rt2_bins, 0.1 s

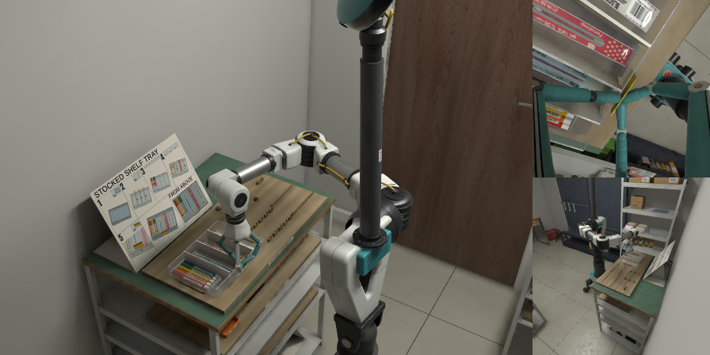R 420 44 40, -7 -1 -100, -99 -14 7, 1, tips 0 -7 167, 5 4 168, -6 4 168. Base. Camera -609 1147 1491, 52 -62 -59, -77 -64 0

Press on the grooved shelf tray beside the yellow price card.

0 128 128 128 128 128 128 251 128 127 128 129 129 128 127 129 128 128 128 128
